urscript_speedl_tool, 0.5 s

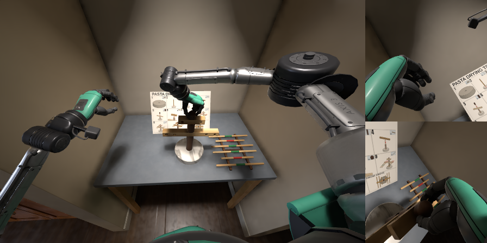R 46 357 454, 2 100 1, 89 -2 46, 28, tips 15 26 124, 24 68 125, 6 69 126, -10 43 56, -22 42 51. L -265 270 400, 20 63 75, -3 77 -63, 20, tips 15 -30 125, 21 -64 125, 4 -64 125, -12 -65 122, -28 -67 109. Base. Head -15 40. Camera 672, 1 67 74, 100 -1 0

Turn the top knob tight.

speedl(in_tool([0.001, 0.000, 0.000, 0.00, 0.01, 0.01]), a=5) # right
rq_move(144) # right
set_thumb([-0.001, -0.025, 0.002]) # right
set_index([0.001, 0.020, 0.001]) # right
set_middle([0.000, 0.019, 0.002]) # right
set_ring([0.000, -0.002, 0.005]) # right
set_little([-0.001, -0.001, 0.005]) # right
speedl(in_tool([0.000, 0.000, 0.000, 0.00, 0.00, 0.00]), a=5) # left
rq_move(202) # left
set_thumb([0.000, 0.000, 0.000]) # left
set_index([0.000, 0.000, 0.000]) # left
set_middle([0.000, 0.000, 0.000]) # left
set_ring([0.000, 0.000, 0.000]) # left
set_little([0.000, 0.000, 0.000]) # left
set_base([0.000, 0.000, 0.000])
set_head([0.00, 0.00])
